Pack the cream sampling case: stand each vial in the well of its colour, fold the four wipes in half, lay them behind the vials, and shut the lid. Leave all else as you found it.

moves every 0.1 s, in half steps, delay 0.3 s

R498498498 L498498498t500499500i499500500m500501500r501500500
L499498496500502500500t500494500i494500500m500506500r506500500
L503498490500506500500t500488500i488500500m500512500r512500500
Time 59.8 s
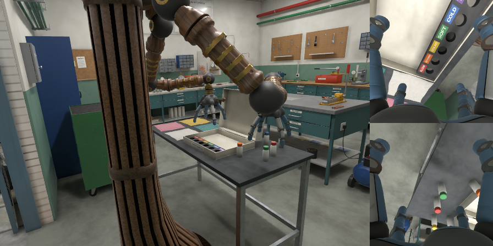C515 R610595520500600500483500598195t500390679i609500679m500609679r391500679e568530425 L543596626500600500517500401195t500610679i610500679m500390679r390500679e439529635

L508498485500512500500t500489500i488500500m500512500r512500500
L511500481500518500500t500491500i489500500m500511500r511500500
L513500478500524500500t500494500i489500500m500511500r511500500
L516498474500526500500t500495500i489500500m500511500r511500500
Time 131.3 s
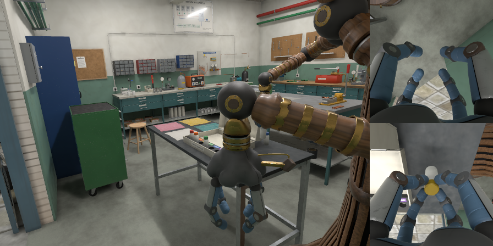C515 R616597578500600500474500403025t500479678i522500679m500523678r478500678e701494625 L530590361500600500548500412056t500537679i538500679m500462679r462500679e627544332

R413498542
R415498544
R417498544
R417498544
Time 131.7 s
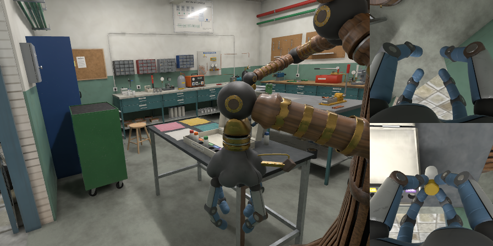C515 R598596584501600500474500403025t500479678i522500679m500523678r478500678e688495626 L530590361500600500548500412056t500537679i538500679m500462679r462500679e627544332

R417498544e430498492
R417498544i483501490r516499492e427496489
R415496544e427502485
R415498544e428502483
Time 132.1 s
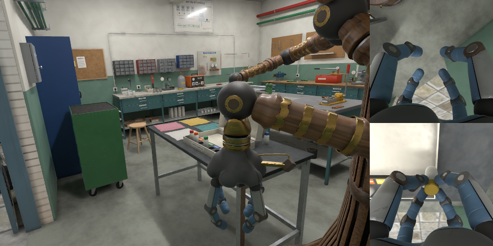C515 R578596594501600499474499403025t500479678i522500679m500523678r478500678e673496625 L530590361500600500548500412056t500537679i538500679m500462679r462500679e627544332

R417498544
R416498546
R417498544
R417498544e416500465
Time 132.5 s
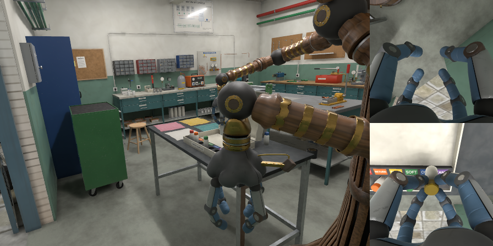C515 R559596604501600499474499403025t500479678i522500678m500523678r478500678e657496622 L530591361500600500548500412056t500537679i538500679m500462679r462500679e627544332

R417500544
R421514543
R434532537
R462552525
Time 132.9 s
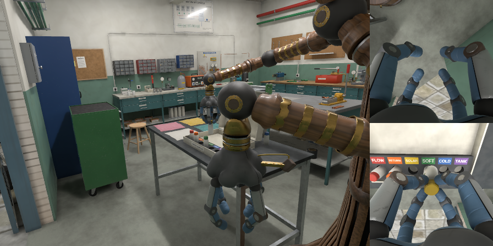C515 R540596614501600499474499403025t500479678i522500678m500523678r478500678e640497615 L530590361500600500548500412056t500537679i538500679m500462679r462500679e627544332

R488566510e465536464
R501558504e482530475
R506538503e488520484
R506518499
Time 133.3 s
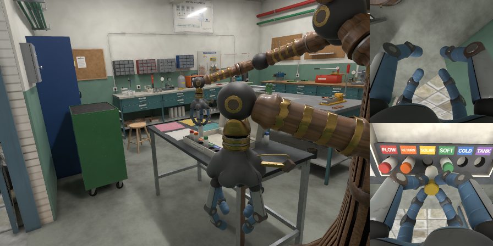C515 R525603621501600499474499403025t500479678i522500678m500523678r478500678e624502605 L530591361500600500548500412056t500537679i538500679m500462679r462500679e628544332

R504504499
hold
hold
hold
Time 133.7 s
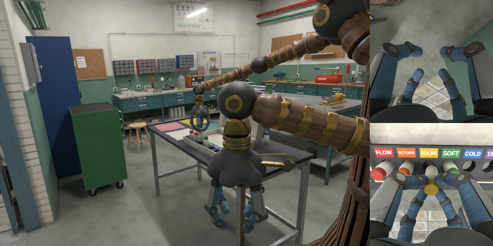C515 R525613622500600499474499403025t500479678i522500678m500523678r478500678e621507601 L530590361500600500548500412056t500537679i538500679m500462679r462500679e628544332

hold
hold
R506496503
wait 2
R502498498
